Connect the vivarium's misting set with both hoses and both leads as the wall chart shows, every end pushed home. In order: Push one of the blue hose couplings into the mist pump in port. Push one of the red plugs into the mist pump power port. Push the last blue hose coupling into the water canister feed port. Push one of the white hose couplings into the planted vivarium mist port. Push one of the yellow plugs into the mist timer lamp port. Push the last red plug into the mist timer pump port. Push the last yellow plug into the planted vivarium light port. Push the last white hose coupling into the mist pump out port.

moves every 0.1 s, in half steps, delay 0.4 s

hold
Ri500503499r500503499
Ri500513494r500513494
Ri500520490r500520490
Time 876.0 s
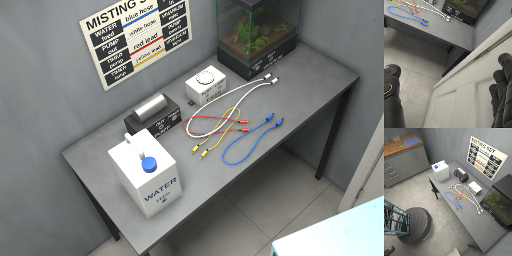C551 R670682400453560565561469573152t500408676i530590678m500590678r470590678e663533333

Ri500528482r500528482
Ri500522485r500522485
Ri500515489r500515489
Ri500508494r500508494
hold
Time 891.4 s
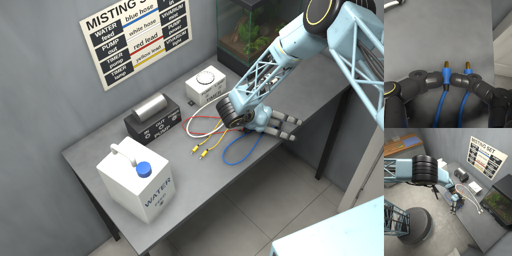C551 R554780475556569546572487432008t500482658i530612667m500512660r470612667e573632424

hold
Ri500512490r500512490
hold
Ri500507494r500507494
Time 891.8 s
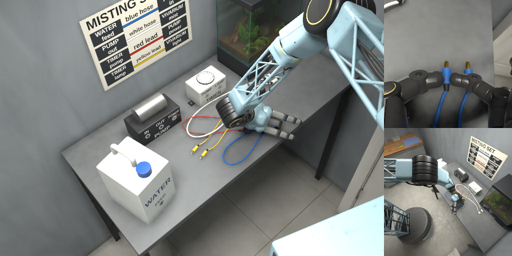C551 R554780475556569546572487432007t500482658i530606671m500512660r470606671e573632424

hold
hold
hold
hold
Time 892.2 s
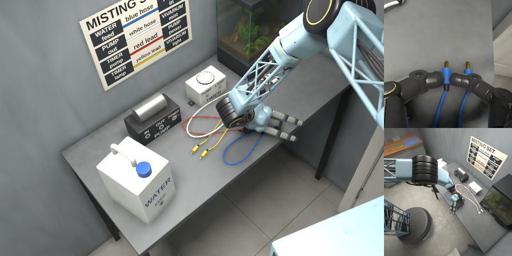C551 R554780475556569546572487432007t500482658i530623658m500512660r470623658e573632424

R496476499
R489448494502498500500
R476418488502490500500e506430501
R461404479500482500500
R450400475500474502500
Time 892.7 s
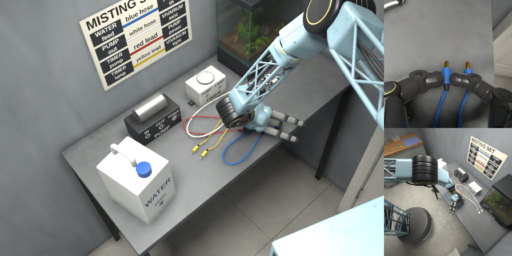C551 R554779475556569546572487432007t500482658i530626655m500512660r470626655e573632424

R440408469500470502500
R433412466502468502500
R427420463502466502500
R419428462500462502500e487428480
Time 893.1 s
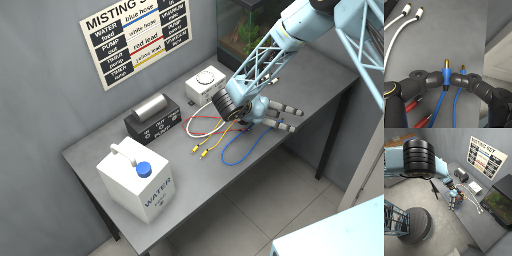C551 R546759471548570553580489442007t500482658i530626655m500512660r470626655e574612423

R411436460499460504500e487440480
R407448462499458504500e483448481
R403458463499458504500e478460484
R397474462499456504500
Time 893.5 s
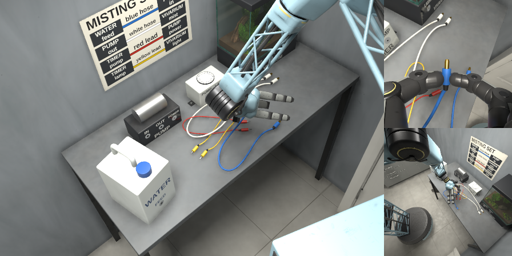C551 R532742464534570563592491461007t500482658i530626655m500512660r470626655e571598421

R395486462499454504500
R394500466499454504500
R392512469497454506500
R395526474497456506500
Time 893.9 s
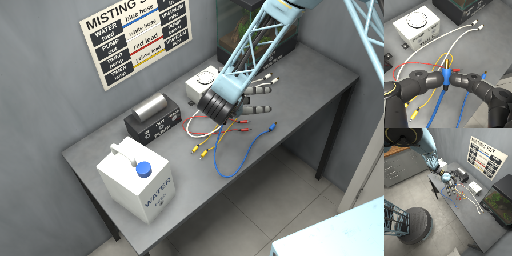C551 R511732456511571570599493492007t500482658i530626655m500512660r470626655e567586416

R396538478497458504500
R401552483497458504500e480556513
R405562488497460504500
R414574493497464506500
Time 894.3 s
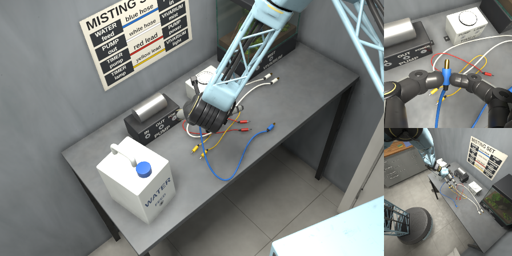C551 R487733448485571568597496526007t500482658i530626655m500512660r470626655e561586415

R421584497497470504500
R433594501497478504500
R447596503497488504500
R467584502500494502500
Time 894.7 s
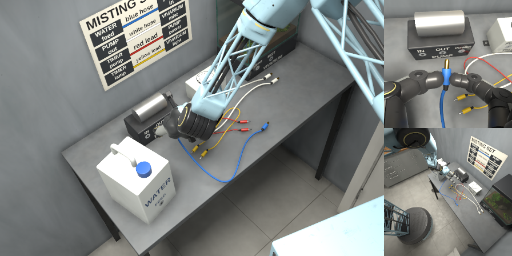C551 R465744444465572560585498553007t500482658i530626655m500512660r470626655e554596416

R484564501
R496536501
R502514502
hold
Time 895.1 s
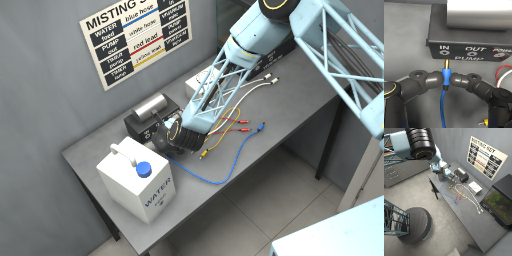C551 R450765443456572553576500564007t500482658i530626655m500512660r470626655e545619417

hold
hold
hold
hold
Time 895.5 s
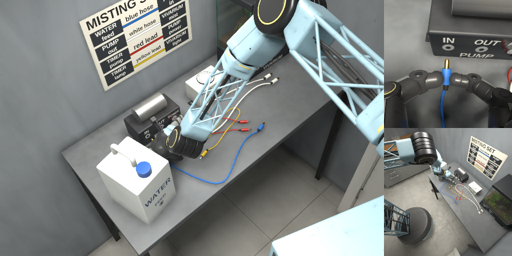C551 R450770443455572553576500565007t500482658i530626655m500512660r470626655e545624417

hold
hold
hold
hold
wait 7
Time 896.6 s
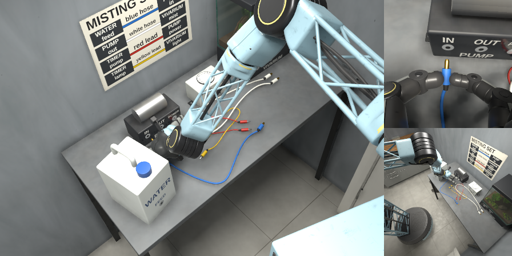C551 R450770443455572553576500565007t500482658i530626655m500512660r470626655e545624417

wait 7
R497498504493500493500
R494498509484500487500
R490496512479502482500
R492496513477502480500
R490494512479500482500
R490494510480500484500
R492492509488502490500
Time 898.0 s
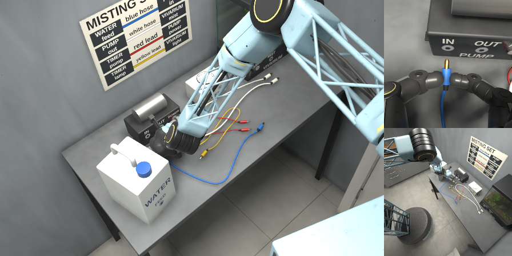C551 R449770444458577549576500565007t500482658i530626655m500512660r470626655e541620416

hold
hold
R502500500
hold
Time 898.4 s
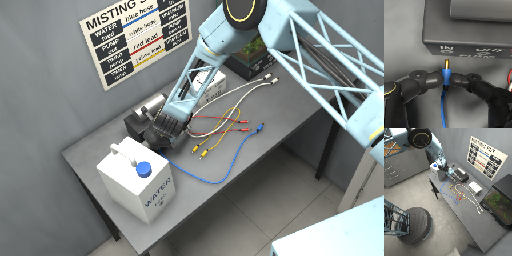C551 R448770446469588537577500564007t500482658i530626655m500512660r470626655e526609407

hold
hold
hold
hold
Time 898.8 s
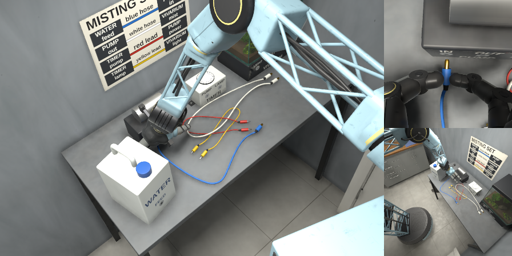C551 R447770447471589535577500564007t500482658i530626655m500512660r470626655e521607404

hold
hold
hold
hold
hold
